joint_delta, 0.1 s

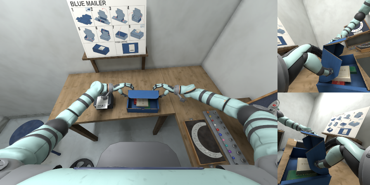R joints 43 49 -66 73 -24 52 79, 469 -118 127, -13 74 -66, 54 60 58, 46, tips 13 10 104, 18 69 105, 3 68 105. L joints 31 28 -31 70 137 -65 -43, 473 58 128, -17 -72 -67, -50 65 -57, 46, tips 13 -10 104, 18 -68 105, 3 -68 105. Torso joints 359. Base. Head 0 52. Camera 83 0 661, 59 0 -81, 0 -100 0

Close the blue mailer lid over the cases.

R476480522472483558409497t500502500i500499500m500499500 L500486509480516451445498t500499500i500501500m500500500 B500500500
